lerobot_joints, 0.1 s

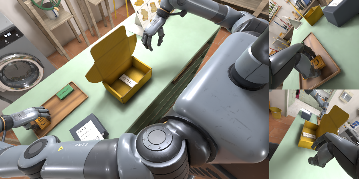R joints 10 64 0 135 98 -83 -16, 412 -190 139, -15 5 -99, 35 94 -1, 34, tips 17 21 124, 26 72 125, 6 72 125, -15 72 121. L joints 61 58 -88 20 -30 89 52, 602 456 23, 9 0 -100, 1 100 0, 42, tips 17 -16 124, 26 -74 125, 6 -74 125, -15 -74 121. Torso joints 646. Base. Camera 99 252 646, 38 -31 -87, -74 -67 -8
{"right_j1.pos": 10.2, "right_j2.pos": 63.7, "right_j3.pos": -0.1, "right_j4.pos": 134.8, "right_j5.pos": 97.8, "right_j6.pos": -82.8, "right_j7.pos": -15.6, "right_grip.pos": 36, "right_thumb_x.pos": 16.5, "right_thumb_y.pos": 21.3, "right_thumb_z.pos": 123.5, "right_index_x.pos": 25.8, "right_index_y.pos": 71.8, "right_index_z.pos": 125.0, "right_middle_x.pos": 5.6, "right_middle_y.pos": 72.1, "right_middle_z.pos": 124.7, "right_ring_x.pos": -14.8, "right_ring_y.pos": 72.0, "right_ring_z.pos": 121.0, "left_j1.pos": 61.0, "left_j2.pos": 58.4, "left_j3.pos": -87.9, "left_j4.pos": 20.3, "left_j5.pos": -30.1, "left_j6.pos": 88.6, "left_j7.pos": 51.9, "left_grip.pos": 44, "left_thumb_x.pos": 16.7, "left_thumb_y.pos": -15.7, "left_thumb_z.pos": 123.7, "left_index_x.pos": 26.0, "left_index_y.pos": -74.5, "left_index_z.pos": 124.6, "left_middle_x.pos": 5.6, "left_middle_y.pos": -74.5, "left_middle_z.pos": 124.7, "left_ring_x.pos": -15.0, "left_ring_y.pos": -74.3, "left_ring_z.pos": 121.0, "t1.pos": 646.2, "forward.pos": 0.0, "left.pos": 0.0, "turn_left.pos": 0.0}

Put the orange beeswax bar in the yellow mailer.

{"right_j1.pos": 10.2, "right_j2.pos": 63.7, "right_j3.pos": -0.1, "right_j4.pos": 134.8, "right_j5.pos": 97.8, "right_j6.pos": -82.8, "right_j7.pos": -15.6, "right_grip.pos": 36, "right_thumb_x.pos": 16.6, "right_thumb_y.pos": 21.1, "right_thumb_z.pos": 123.5, "right_index_x.pos": 25.5, "right_index_y.pos": 71.9, "right_index_z.pos": 125.0, "right_middle_x.pos": 5.6, "right_middle_y.pos": 72.2, "right_middle_z.pos": 124.6, "right_ring_x.pos": -14.6, "right_ring_y.pos": 71.9, "right_ring_z.pos": 120.9, "left_j1.pos": 61.0, "left_j2.pos": 58.4, "left_j3.pos": -87.9, "left_j4.pos": 20.2, "left_j5.pos": -30.1, "left_j6.pos": 88.7, "left_j7.pos": 51.9, "left_grip.pos": 27, "left_thumb_x.pos": 18.2, "left_thumb_y.pos": -32.2, "left_thumb_z.pos": 120.7, "left_index_x.pos": 25.6, "left_index_y.pos": -67.6, "left_index_z.pos": 123.1, "left_middle_x.pos": 5.6, "left_middle_y.pos": -72.6, "left_middle_z.pos": 123.6, "left_ring_x.pos": -15.0, "left_ring_y.pos": -72.8, "left_ring_z.pos": 120.6, "t1.pos": 646.1, "forward.pos": -0.1, "left.pos": 0.0, "turn_left.pos": 0.0}
